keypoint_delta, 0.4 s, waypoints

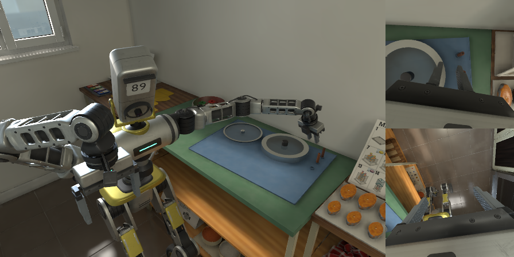R -197 439 443, 0 100 0, -76 0 -65, 110. L 565 701 1107, 37 91 21, 49 1 -87, 32. Base. Camera 1641, -2 49 87, 100 4 0

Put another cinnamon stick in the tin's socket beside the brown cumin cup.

L514517454503497491511498495 B500500500
